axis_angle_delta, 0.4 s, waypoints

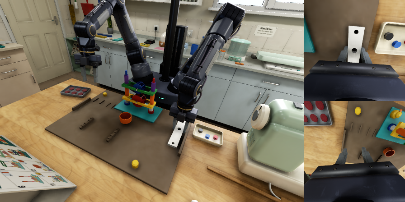R 468 -236 163, 16 6 -98, -34 94 0, 46. L 433 247 24, 0 0 -100, 0 100 0, 40. Base. Camera 935 299 491, -77 -31 -56, -42 90 7

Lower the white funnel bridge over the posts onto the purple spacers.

right position: -5.4 -0.4 -5.1; rotation: -0.29 0.86 -0.42 6.5; gripper: 4.2
left position: -0.3 -1.7 5.7; rotation: 0.00 0.01 -1.00 6.8; gripper: 3.0
base: 0.0 0.0 0.0
